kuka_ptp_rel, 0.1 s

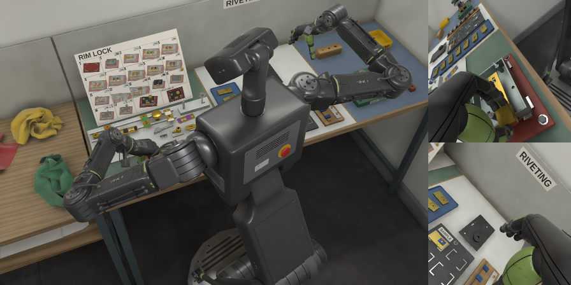R joints 107 117 -86 122 90 -73 6, 300 -489 1102, 1 0 -100, 100 -1 1, 96, tips 15 -12 123, 21 106 124, 4 106 125, -13 107 122, -28 104 102. L joints 46 59 -68 106 104 -64 -73, 345 184 865, -2 -6 -100, 26 96 -7, 26, tips 16 -25 124, 23 -66 125, 6 -66 125, -10 -43 56, -22 -42 51. Torso joints 470. Base. Camera -610 575 2169, 53 -37 -76, -60 -80 -2

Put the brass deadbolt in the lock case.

L: PTP_REL {A1 0.18, A2 -0.09, A3 -0.32, A4 0.51, A5 -1.30, A6 0.13, A7 0.98}
L: GRIP(10.8)
